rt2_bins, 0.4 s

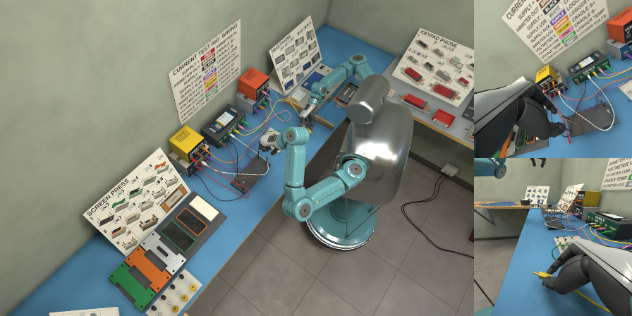R 374 -90 43, -45 42 -79, 68 73 0, 1, tips 16 35 124, 16 56 126, 6 45 63. L 469 309 305, 1 -3 -100, -100 -7 0, 11, tips 15 -28 125, 15 -66 125, 6 -43 74. Base. Camera 248 1055 1474, 24 -48 -85, -90 -44 -1

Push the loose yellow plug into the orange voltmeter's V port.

0 141 125 151 125 127 110 255 128 128 128 128 128 128 128 128 128 128 128 128 128 128 128 225 128 128 128 128 128 128 128 128 128 128 128 128
